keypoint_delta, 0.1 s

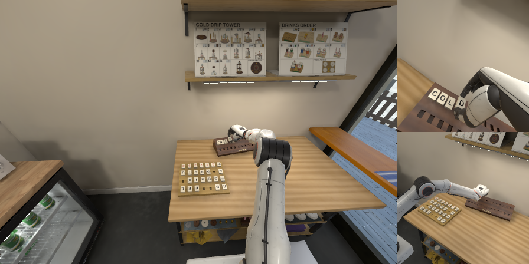R 262 676 891, -19 91 38, -19 -41 89, 18, tips 22 40 176, 22 94 178, 9 64 89, -14 61 80, -31 59 73. Base. Camera 805, 0 57 82, 100 0 0

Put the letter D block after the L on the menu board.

R493513506516493524520504496t501511497i502487497m500500500r500500500l501500500 B500500500
